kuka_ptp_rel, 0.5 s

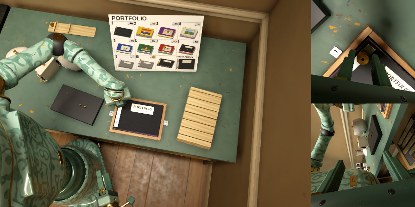R joints 43 69 -85 116 -24 41 121, 293 -122 917, 1 99 -17, 16 -17 -97, 73. L joints 65 39 -83 99 -146 98 121, 447 182 827, 0 1 -100, 100 0 -1, 30. Torso joints 345. Base. Camera 491 -223 2019, 9 28 -96, 94 -33 0

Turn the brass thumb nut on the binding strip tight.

R: PTP_REL {A1 0.02, A2 -0.02, A3 0.00, A4 -0.06, A5 -0.01, A6 0.05, A7 0.01}
L: PTP_REL {A1 1.52, A2 -0.05, A3 -2.12, A4 -0.34, A5 1.70, A6 -1.66, A7 -9.35}
L: GRIP(10.8)
